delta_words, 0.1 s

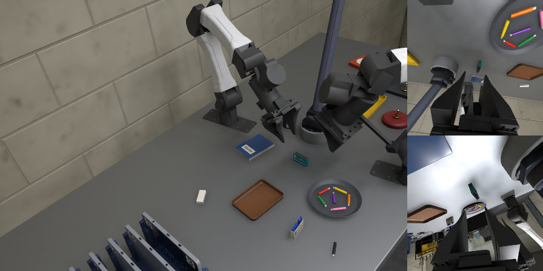R 153 704 848, 45 74 -49, 85 -19 49, 40. L 271 678 755, -31 87 39, -76 1 -65, 40. Camera 792, -8 62 78, 99 14 0

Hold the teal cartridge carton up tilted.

R right 4 down 14 away 5 tipnear 5 ccw 5 tipleft 8 L right 0 tipaway 0
